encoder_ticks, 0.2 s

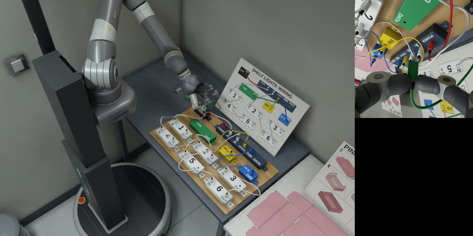R joints -50 58 -54 137 -133 0 112, 454 -201 996, 17 -67 -72, 85 47 -24, 6, tips 0 -17 158, 30 94 176, 0 12 161, -30 95 176. Torso joints 908. Base. Camera -321 -952 2187, 40 50 -76, 78 -63 0
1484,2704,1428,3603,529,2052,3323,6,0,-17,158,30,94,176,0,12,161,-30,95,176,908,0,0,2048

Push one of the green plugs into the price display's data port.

1548,2687,1501,3637,513,2226,3331,0,0,-1,147,30,94,176,0,-13,143,-30,95,176,907,0,0,2048
